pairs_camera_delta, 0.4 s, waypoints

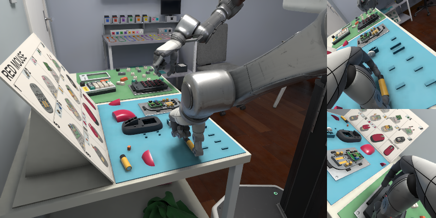R 2 -137 960, -14 94 33, -76 11 -64, 21, tips 15 25 122, 17 77 124, 7 47 81, -11 43 72. L 71 94 616, 9 86 50, 36 44 -82, 29, tips 15 -20 122, 17 -81 123, 7 -48 70, -11 -46 62. Base. Camera 363, 0 -90 -44

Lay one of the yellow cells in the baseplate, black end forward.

R: position x=+0 y=+0 z=+0 rotation rx=-0.1 ry=+0.0 rz=+0.0 grip=-1 thumb thumb_x=+0 thumb_y=+0 thumb_z=+0 index index_x=+0 index_y=+0 index_z=+0 middle middle_x=+0 middle_y=+0 middle_z=+0 ring ring_x=-1 ring_y=+0 ring_z=+0 | L: position x=-13 y=-64 z=+48 rotation rx=+0.0 ry=-21.4 rz=-10.9 grip=-15 thumb thumb_x=+0 thumb_y=-5 thumb_z=-1 index index_x=+0 index_y=+5 index_z=-1 middle middle_x=+0 middle_y=+0 middle_z=+1 ring ring_x=+0 ring_y=+0 ring_z=+0 | base forward=+0 left=+0 turn_left=+0.0
